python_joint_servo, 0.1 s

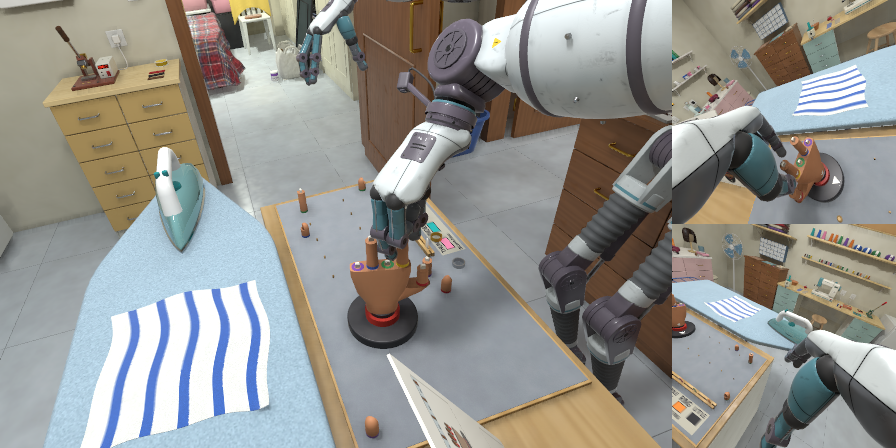R joints 76 76 -42 113 -94 64 -156, 662 -364 267, -6 25 -97, 97 24 0, 119, tips 21 -14 152, 30 130 154, 6 130 154. L joints 131 47 -116 118 58 -84 110, 707 216 186, 2 0 -100, -81 -58 -2, 19, tips 21 -30 154, 23 -86 155, 9 -53 91. Torso joints 476. Camera 872 660 573, -13 -79 -60, -97 22 -10
right.servo_j([1.326, 1.328, -0.742, 1.971, -1.634, 1.113, -2.721])
right.gripper.move(0.119)
right.move_thumb(0.021, -0.014, 0.152)
right.move_index(0.030, 0.130, 0.154)
right.move_middle(0.006, 0.130, 0.154)
left.servo_j([2.286, 0.824, -2.024, 2.054, 1.005, -1.466, 1.924])
left.gripper.move(0.019)
left.move_thumb(0.021, -0.030, 0.154)
left.move_index(0.023, -0.086, 0.155)
left.move_middle(0.009, -0.053, 0.091)
torso.move(0.476)

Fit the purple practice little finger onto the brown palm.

right.move_thumb(0.021, -0.013, 0.152)
right.move_middle(0.006, 0.130, 0.155)
left.servo_j([2.293, 0.827, -2.018, 2.055, 1.015, -1.472, 1.917])
left.move_index(0.022, -0.086, 0.155)
left.move_middle(0.009, -0.054, 0.092)
